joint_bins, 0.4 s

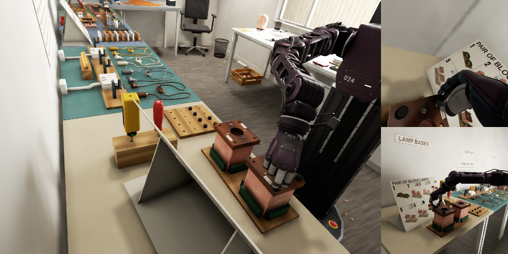R joints 85 2 -88 51 71 -54 24, 650 93 145, 0 0 -100, 86 50 0, 9, tips 13 26 104, 20 48 105, 5 48 105, -9 36 47, -18 35 43. Torso joints 627. Base. Camera 1048 235 519, -53 -63 -57, -81 58 10

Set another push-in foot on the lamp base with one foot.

127 128 128 128 127 129 128 0 128 128 128 128 128 128 128 128 128 128 128 128 128 128 128 128 128 128 128
